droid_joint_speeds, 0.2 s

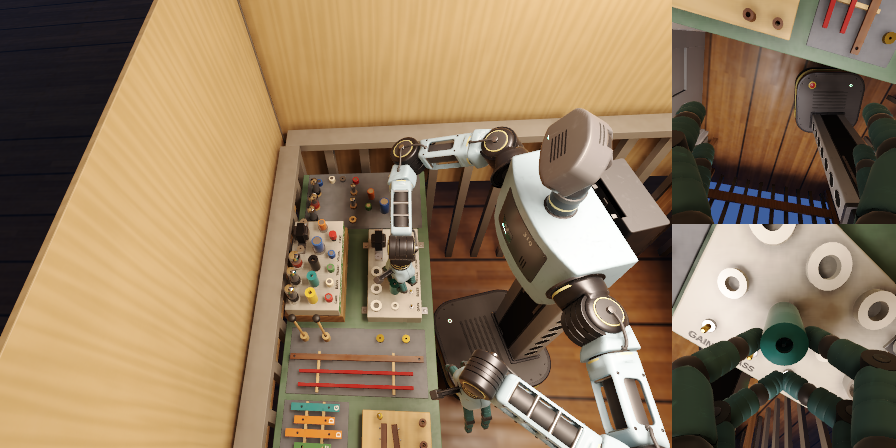R joints 59 36 -81 113 -117 90 -39, 386 -86 921, 1 1 -100, 40 -92 0, 24, tips 18 -20 130, 19 20 131, -19 4 125, -19 -5 126. L joints 103 85 -88 133 -79 100 -41, 339 301 1120, 0 0 -100, 0 -100 0, 112, tips 19 66 131, 19 -66 131, -19 -66 131, -19 66 131. Torso joints 782. Base. Camera 537 432 2176, 0 -53 -85, -97 19 -12

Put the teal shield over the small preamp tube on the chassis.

[-0.03, -0.03, -0.03, -0.08, -0.04, -0.06, -0.03, 0.92, 0.000, 0.000, 0.000, 0.000, 0.000, 0.000, 0.000, 0.000, 0.000, 0.000, 0.000, 0.000, 0.00, -0.02, 0.00, -0.03, 0.00, 0.00, -0.01, 0.00, 0.000, 0.000, 0.000, 0.000, 0.000, 0.000, 0.000, 0.000, 0.000, 0.000, 0.000, 0.000, -0.001, 0.000, 0.000, 0.00]
